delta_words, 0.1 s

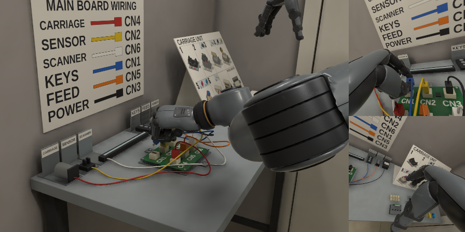R 275 69 936, 0 100 0, -65 0 76, 96, tips 17 -13 122, 29 106 123, 6 107 125, -18 107 121. L -27 316 797, -35 84 43, 92 38 0, 0, tips 17 -37 123, 25 -58 125, 6 -45 63, -14 -43 56. Base. Camera 378, 1 31 95, 100 -3 0

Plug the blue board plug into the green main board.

R right 0 L left 1 up 3 near 1 tipnear 3 cw 6 tipright 2t508473488i498529484m500500500r500500500 B500500500
